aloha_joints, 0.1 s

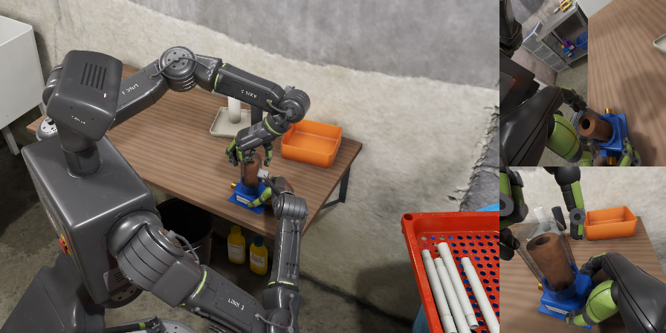R joints 35 30 -43 105 65 -54 38, 460 9 28, -25 68 -69, 93 37 2, 63, tips 15 4 126, 24 82 126, 7 82 125, -10 43 56, -22 42 51. L joints 108 -3 -113 61 -52 115 16, 447 31 143, -1 0 -100, 73 -68 -1, 66, tips 15 -6 124, 24 -87 125, 6 -87 125, -10 -40 66, -21 -39 60. Torso joints 337. Base. Camera -158 -826 1063, 43 61 -67, 81 -58 -1
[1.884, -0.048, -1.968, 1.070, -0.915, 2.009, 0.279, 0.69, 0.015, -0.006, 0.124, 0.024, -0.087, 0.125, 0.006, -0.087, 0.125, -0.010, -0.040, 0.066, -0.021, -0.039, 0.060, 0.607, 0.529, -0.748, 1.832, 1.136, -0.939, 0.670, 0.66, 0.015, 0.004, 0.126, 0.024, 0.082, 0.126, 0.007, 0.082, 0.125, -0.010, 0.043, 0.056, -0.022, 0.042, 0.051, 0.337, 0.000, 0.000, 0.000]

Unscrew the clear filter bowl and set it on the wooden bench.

[1.913, -0.041, -1.934, 1.238, -1.131, 2.000, -0.029, 0.68, 0.015, -0.006, 0.124, 0.024, -0.087, 0.125, 0.006, -0.087, 0.126, -0.010, -0.040, 0.065, -0.021, -0.039, 0.060, 0.609, 0.528, -0.750, 1.829, 1.137, -0.945, 0.673, 0.50, 0.018, 0.042, 0.122, 0.022, 0.060, 0.122, 0.006, 0.065, 0.121, -0.011, 0.042, 0.056, -0.022, 0.042, 0.050, 0.336, 0.000, 0.000, 0.000]
